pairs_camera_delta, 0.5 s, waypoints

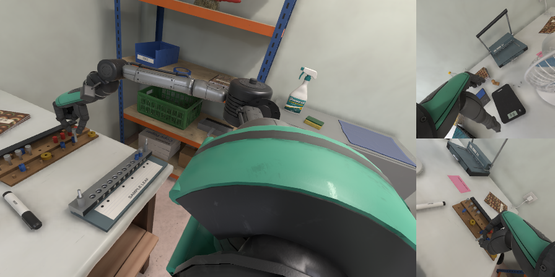R -380 -27 550, -27 79 55, -96 -21 -17, 1, tips 15 36 124, 16 59 125, 6 44 68, -10 40 60, -21 40 54. L -481 98 -160, -22 81 55, 93 35 -15, 96, tips 15 12 123, 21 -106 124, 4 -106 125, -13 -107 122, -28 -104 102. Base. Head -72 30. Camera 1227, 21 -81 -55

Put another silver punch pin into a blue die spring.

R: position x=+117 y=+16 z=+18 rotation rx=-0.7 ry=+0.1 rz=-0.2 grip=-1 thumb thumb_x=+1 thumb_y=+8 thumb_z=-2 index index_x=+1 index_y=-7 index_z=-2 middle middle_x=+0 middle_y=+1 middle_z=-4 ring ring_x=-1 ring_y=+2 ring_z=-3 little little_x=+0 little_y=+1 little_z=-2 | L: position x=+0 y=+0 z=+0 | base forward=+0 left=+0 turn_left=+0.0 | head pan=+0.1 tilt=+0.0
